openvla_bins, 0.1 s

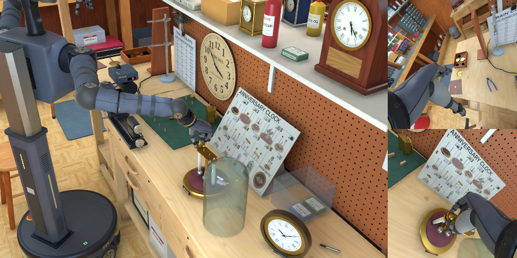R 24 58 1639, -1 85 53, 87 -26 42, 9, tips 14 29 124, 16 63 126, 6 44 66, -10 41 58, -21 40 53. L -585 -637 2200, 0 84 54, -48 47 -74, 96, tips 15 12 123, 21 -106 124, 4 -106 125, -13 -107 122, -28 -104 102. Base. Camera 1111, 0 -84 -54

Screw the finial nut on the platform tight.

128 128 128 128 146 140 0 128 128 128 128 128 128 128 128 128 128 128 127 128 128 128 128 128 128 128 128 128 255 128 128 128 128 128 128 128 128 128 128 128 128 128 128 128 128 128 128
